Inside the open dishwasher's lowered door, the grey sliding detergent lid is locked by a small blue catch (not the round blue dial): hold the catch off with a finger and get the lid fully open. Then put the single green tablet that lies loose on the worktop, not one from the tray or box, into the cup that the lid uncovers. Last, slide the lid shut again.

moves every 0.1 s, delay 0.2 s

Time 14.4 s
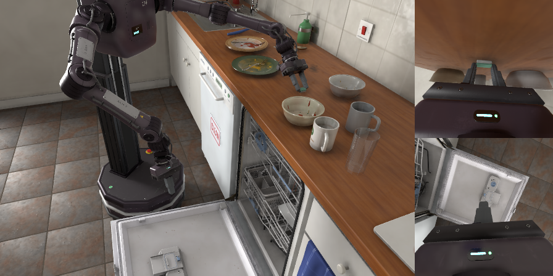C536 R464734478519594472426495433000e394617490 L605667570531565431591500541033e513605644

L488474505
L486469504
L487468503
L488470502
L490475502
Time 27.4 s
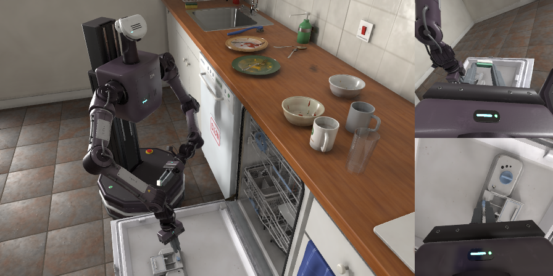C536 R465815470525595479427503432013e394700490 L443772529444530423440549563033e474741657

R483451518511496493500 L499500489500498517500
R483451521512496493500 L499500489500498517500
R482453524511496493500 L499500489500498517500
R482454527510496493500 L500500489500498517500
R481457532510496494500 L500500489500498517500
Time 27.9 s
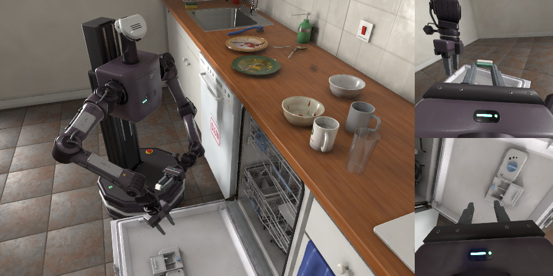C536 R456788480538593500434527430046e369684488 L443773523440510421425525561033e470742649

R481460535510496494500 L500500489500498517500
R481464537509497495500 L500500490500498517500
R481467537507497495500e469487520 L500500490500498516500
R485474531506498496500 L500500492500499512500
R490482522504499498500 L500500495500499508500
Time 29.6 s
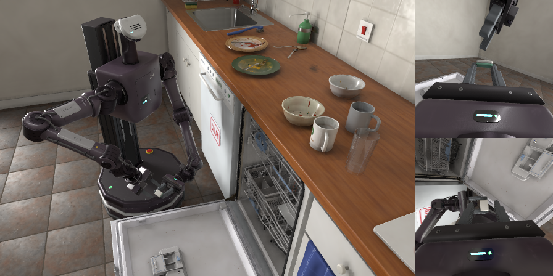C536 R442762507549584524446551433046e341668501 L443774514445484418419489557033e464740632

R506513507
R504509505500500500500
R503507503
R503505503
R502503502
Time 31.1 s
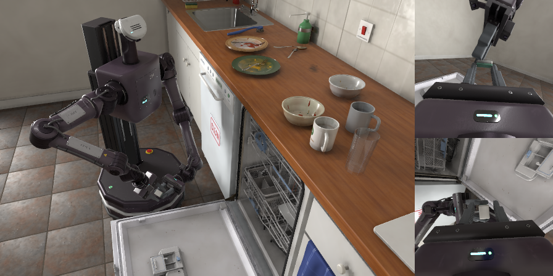C536 R447771511549584524446551433043e349672495 L443774514445484418419489557033e464740632

R500499501500500500460
R500499501500500500467
hold
hold
hold
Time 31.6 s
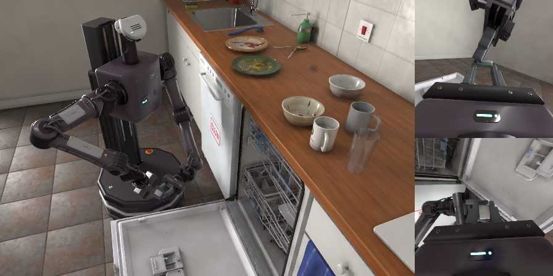C536 R447772511549584524446551433024e349673495 L443774514445484418419489557033e464740632

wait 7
L499499500500500500519
hold
hold
hold
hold
R500499501 L500499501
R500499501
hold
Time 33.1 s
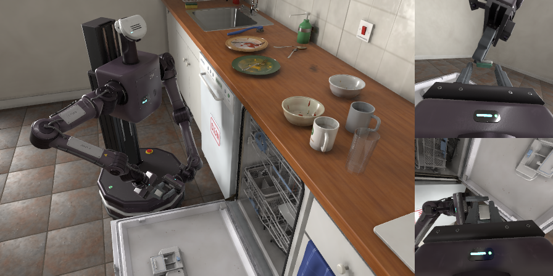C536 R447772511549584524446551433024e349673495 L443774514445484418419489557052e464740632

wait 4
L503500506
L509502515
R498500494499501500500 L512503524499500497540
R494501483498502501500 L509502529499501492540
R494507472497505503500 L503501528500502488540
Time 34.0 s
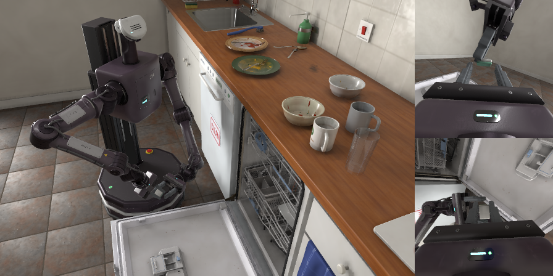C536 R447772512549584524446551433024e349673495 L445774517445484418419489557052e465741635

R498518464494509505500 L498499523500501486540
R504528464493512506500 L495498518499501485540
R509535469492514507500 L492498515499502485531
R513538473491515507500 L491498514500502485500
R514539474490515507500 L492498514500502485500
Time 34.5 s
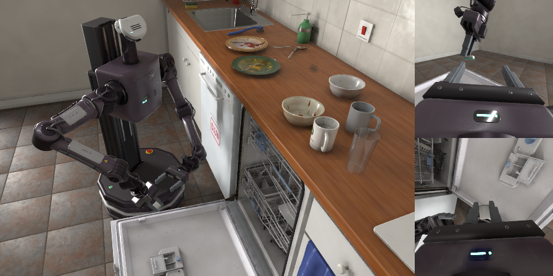C536 R446779496546588512435542437024e353675493 L446775530441496419419507558093e467744652

R513539475490515507500e541524490 L492498515500502485500
R514539475491515507500e545523492 L491498515500501485500
R514539474491515507500e545525496 L492498514499501485500
R511540476492514507500 L492498514499502485500
R508538479493511505500 L494498511500502487500
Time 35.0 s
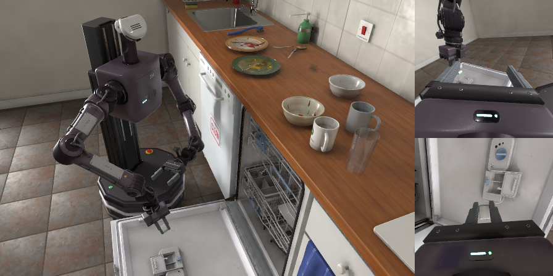C536 R453801481533593486415523453024e373687487 L441774537440514421427530561110e468744663

R506535483494509504500 L495498508500501491500
R504530487496507503500 L497498506500500495500
R503523491497504502500 L498499503500500498500
R501515494498502501500 L499500502500501499500
R500508497
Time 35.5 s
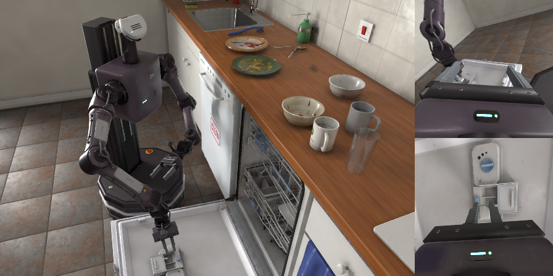C536 R458822470519593470405510469024e392701490 L439774543443526422435544562110e468742670

R500502499
hold
R500499501
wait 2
R499507501500501501500
R499514501
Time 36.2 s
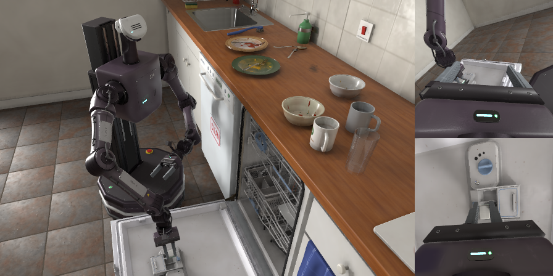C536 R459827468518593468405508471024e395704492 L438774543442527423436545563110e469742670

R499514501
R499510500
R499509500
R499509500
R500507500
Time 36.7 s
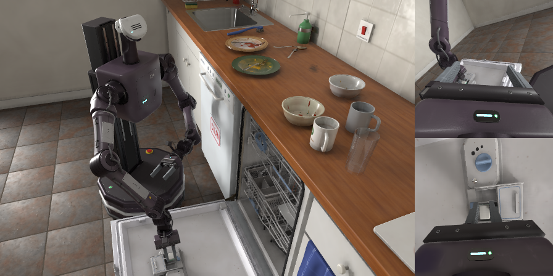C536 R458833468517593468404507471024e398708494 L438774543442527423436545563110e469742670

R499504500
R499502501
R499500500
hold
hold
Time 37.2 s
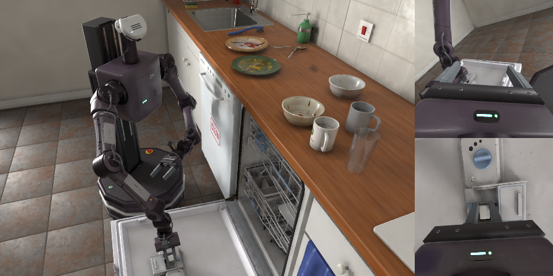C536 R458836468517593468404508471024e400711496 L438774543442527423436545563110e469742670

R499500500499500500510
R499500500499500500506
hold
hold
hold
hold
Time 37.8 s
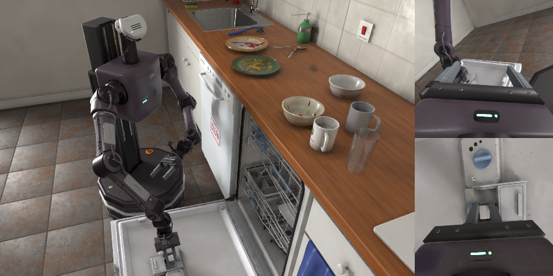C536 R458836468517593467404507471029e400711496 L438774543442527423436545563110e469742670

R501495502
R500486504
R495480504500500501500
R489480500500500502500
R481486494499500504500
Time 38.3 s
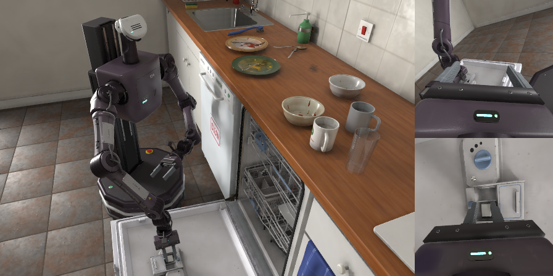C536 R457833469517593467405507471030e398709494 L438774543442527423436545563110e469742670

R471492487499500507500
R469496486499500508500
R476497488499500506500
R485498492499500504500
R492499496
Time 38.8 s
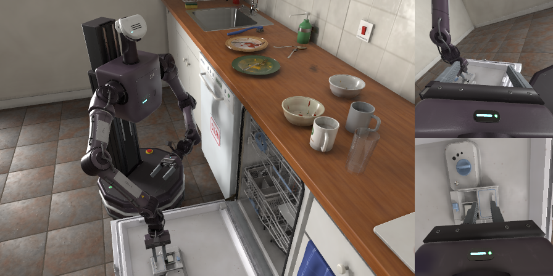C536 R445828464507594466404497471030e392703491 L438774543442527423436545563110e469742670

R496499499
hold
hold
R500499500
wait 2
R509500504500500500470e511502501
R518501507
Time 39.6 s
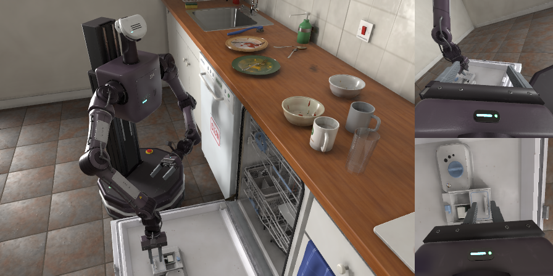C536 R442828462505594466404495471030e390703490 L438774543442527423436545563110e469742670

R523501509
R522501509
R523502509
R522503509
R515506507
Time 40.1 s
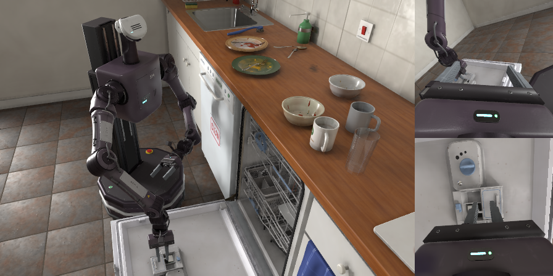C536 R450829466505594466404495471020e397705492 L438774543442527423436545563110e469743670

R507509504
R502510502
R501508501
R499506500
R500505500
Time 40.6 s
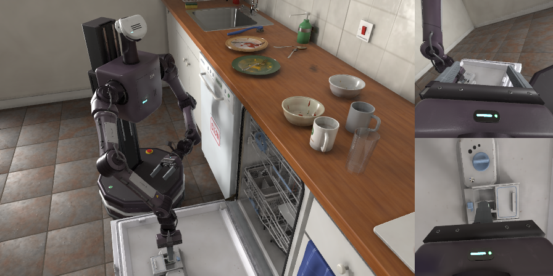C536 R457833469505594466404495471000e404710496 L438774543442527423436545563110e469743670

R500505500
R500504501
hold
R500500501
R500494501
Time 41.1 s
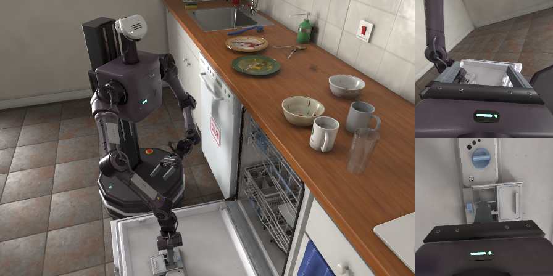C536 R458836468505594466404495471000e406712498 L438774543442527423436545563110e469742670

R499487500500500500530
R494481498
R488480496
R476485491
R468492487
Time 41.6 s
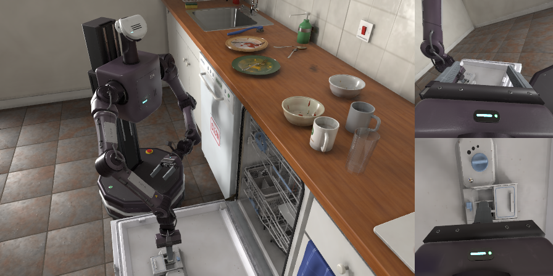C536 R456831468505594466404495471000e403709495 L438774543442527423436545563110e469743670

R470497488
R479498493
R488498496
R494498498
hold
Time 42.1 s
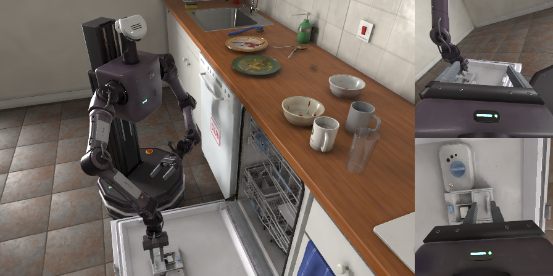C536 R442828462505594466404495471030e392703491 L438774543442527423436545563110e469743670

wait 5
R500499500
hold
hold
hold
R500506500
R501513501
R507513504
R514508505
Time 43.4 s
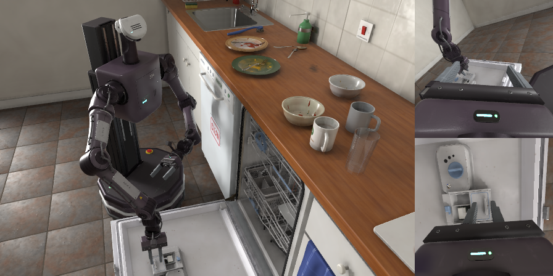C536 R442829462505594466404495471030e391703491 L438774543442527423436545563110e469742670

R519504506
R521501507
R520500507
R518500506e518504506
R514499505
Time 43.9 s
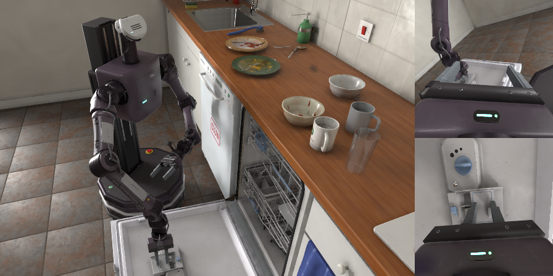C536 R449833464505594466404494471030e398708494 L438774543442527423436545563110e469743670

R510499504
R508499503
R508499503
hold
hold
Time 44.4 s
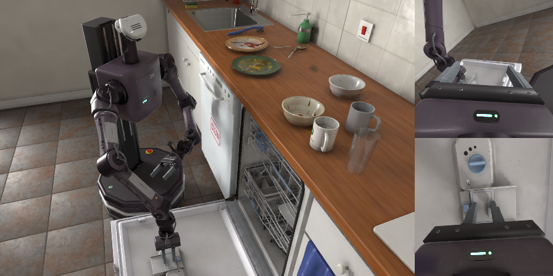C536 R456834466505594466404494471030e404710496 L438774543442527423436545563110e469742670

R498490501500500500540
R494482501500500500540
R488475504500500499540
R482471508500500500540
R479466511500500500540
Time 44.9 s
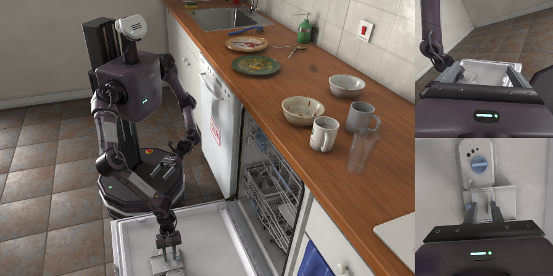C536 R456830467505594466404494471033e403708494 L438774543442527423436545563110e469742670

R478464513500500500540
R477465513500500500540
R479468512
R484475510
R488483507
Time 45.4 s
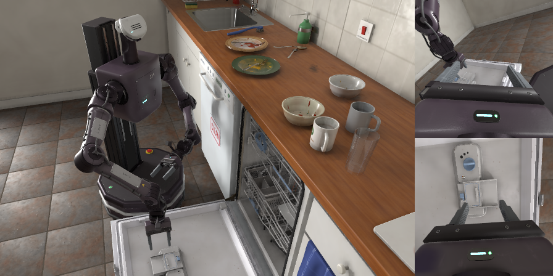C536 R446814472505594466404495471071e386695488 L438774543442527423436545563110e469742670

R494491504
hold
hold
R499499500
hold
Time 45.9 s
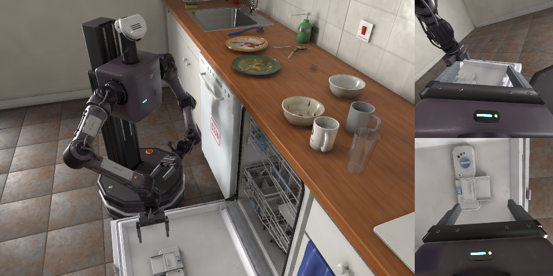C536 R440805476505594466404495471110e379690487 L438774543442527423436545563110e469742670

hold
hold
hold
hold
hold
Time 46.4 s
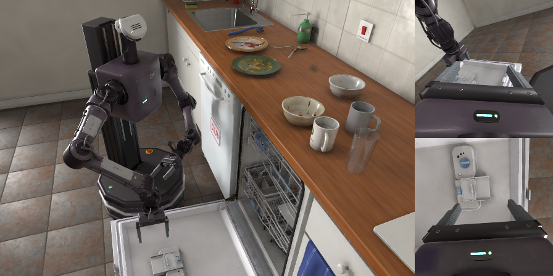C536 R440805476505594466404495471110e379690487 L438774543442527423436545563110e469742670

hold
hold
hold
hold
hold
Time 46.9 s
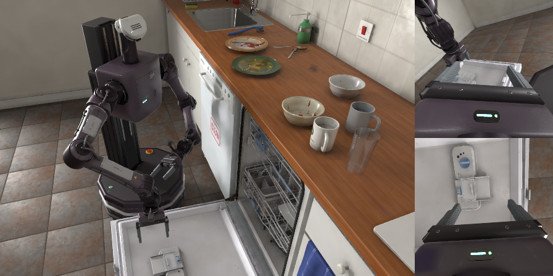C536 R440805476505594466404495471110e379690487 L438774543442527423436545563110e469742670

done
